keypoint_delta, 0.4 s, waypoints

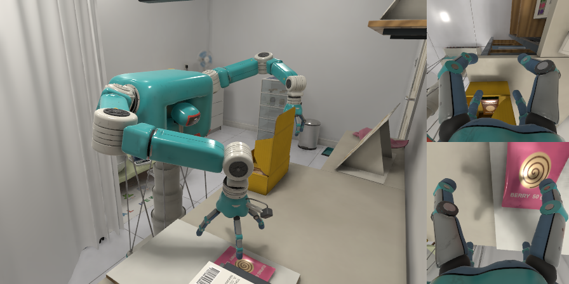R 56 463 590, -2 99 13, -98 0 -18, 126, tips 0 -83 117, 83 0 117, 0 83 117, -83 0 117. L 368 377 1205, 2 100 -1, 98 -2 20, 89, tips 0 51 123, 51 0 123, 0 -51 123, -51 0 123. Base. Camera 1327, 1 34 94, 100 -2 0

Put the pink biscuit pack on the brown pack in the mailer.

R485525513499500507499500507t500500500i500500500m500501499r500500500 L500500500504499501495500499i500500500m500500500r500500500 B500500500
